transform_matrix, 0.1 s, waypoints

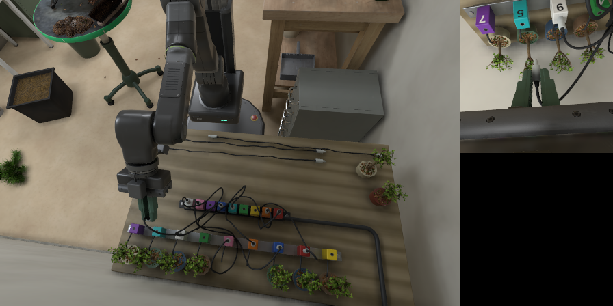R 718 -25 170, 68 0 -73, 4 100 4, 11. Base. Camera 785 221 740, -40 -11 -91, -11 99 -7
matrix: -0.732 0.040 0.680 0.718 0.054 0.999 -0.001 -0.025 -0.679 0.036 -0.733 0.170; gripper: 0.011
base: 0.000 0.000 0.000

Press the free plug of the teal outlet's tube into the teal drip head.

matrix: -0.712 0.013 0.702 0.739 0.015 1.000 -0.004 -0.044 -0.702 0.008 -0.712 0.105; gripper: 0.000
